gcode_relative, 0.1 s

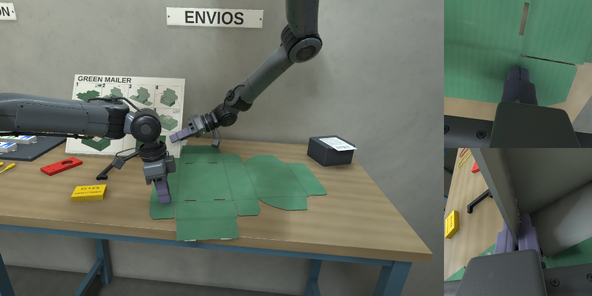R 463 -106 66, 20 89 -42, 76 -41 -51, 8. L 160 -7 17, -4 -16 -99, -96 29 -1, 0. Base. Camera -491 109 435, 85 -36 -38, -38 -92 3

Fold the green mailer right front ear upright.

T1 G91 G1 X0.7 Y0.0 Z-0.7 A-0.2 B0.1 C-1.5 S0.3
T2 G91 G1 X0.0 Y0.0 Z0.0 A0.0 B0.0 C0.0 S5.0
